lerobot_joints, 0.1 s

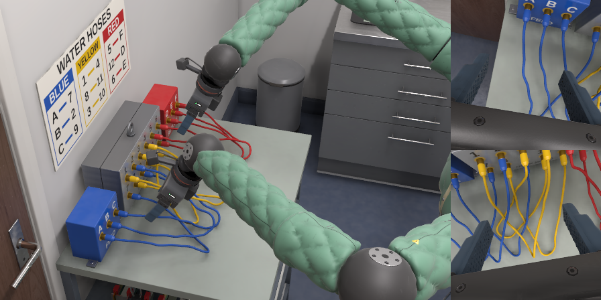R joints 113 21 -105 96 84 -77 78, 853 46 282, 45 -4 -89, -5 -100 2, 80. L joints 120 53 -120 108 -103 58 -124, 860 308 227, 55 -3 -83, -6 -100 0, 80. Torso joints 629. Base. Camera 501 1300 1238, 15 -76 -63, -98 -20 1
{"right_j1.pos": 113.5, "right_j2.pos": 21.3, "right_j3.pos": -104.5, "right_j4.pos": 95.9, "right_j5.pos": 84.4, "right_j6.pos": -76.7, "right_j7.pos": 78.2, "right_grip.pos": 73, "left_j1.pos": 120.0, "left_j2.pos": 53.5, "left_j3.pos": -120.0, "left_j4.pos": 108.1, "left_j5.pos": -102.9, "left_j6.pos": 58.0, "left_j7.pos": -124.2, "left_grip.pos": 73, "t1.pos": 629.1, "forward.pos": 0.0, "left.pos": 0.0, "turn_left.pos": 0.0}

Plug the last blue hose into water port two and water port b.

{"done": true}
